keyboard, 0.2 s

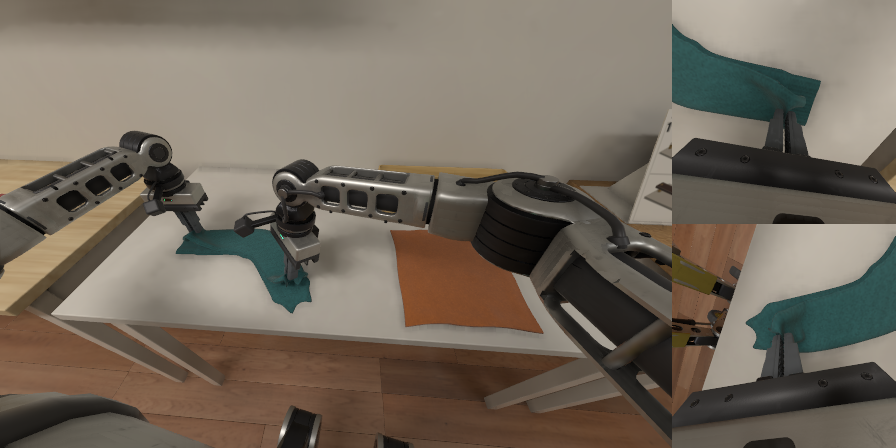R -95 399 272, -17 98 -12, -57 0 82, 4. L -361 401 407, 0 100 0, -100 0 0, 5. Base. Camera 449, 0 69 72, 100 0 0

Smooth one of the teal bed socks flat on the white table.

R> a3 f16 s14 z2 L> a9 f17 s10 z2
